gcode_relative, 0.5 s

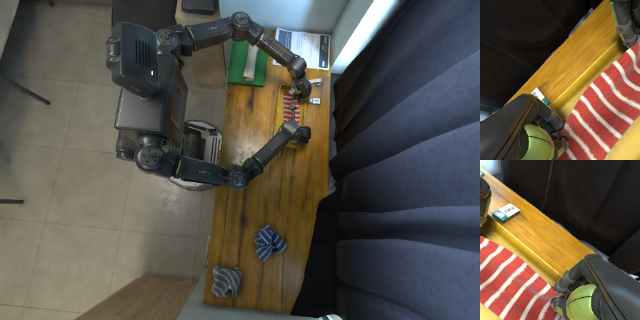R 612 18 792, -19 14 -97, 98 11 -18, 0, tips 15 42 124, 21 54 126, 4 52 125, -13 52 122, -28 54 110. L 605 213 785, -27 3 -96, -94 22 27, 0, tips 16 -44 122, 21 -57 126, 4 -54 124, -13 -54 122, -27 -55 110. Base. Camera 367 -360 1922, -2 20 -98, 100 8 0

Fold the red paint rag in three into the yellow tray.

T1 G91 G1 X-0.2 Y0.8 Z0.1 A0.0 B0.0 C0.0 S7.5
T1 M100 (thumb) -0.4 -4.7 0.8
T1 M100 (index) -0.1 2.6 0.3
T1 M100 (middle) 0.8 5.8 0.3
T1 M100 (ring) 0.0 2.9 -0.6
T1 M100 (little) 0.0 3.2 -0.4
T2 G91 G1 X0.0 Y0.0 Z0.0 A0.0 B0.0 C0.0 S7.7
T2 M100 (thumb) -0.4 4.7 1.3
T2 M100 (index) 0.2 -2.8 0.4
T2 M100 (middle) 0.0 -2.4 0.4
T2 M100 (ring) 0.0 -2.2 0.0
T2 M100 (little) 0.1 -3.3 0.0
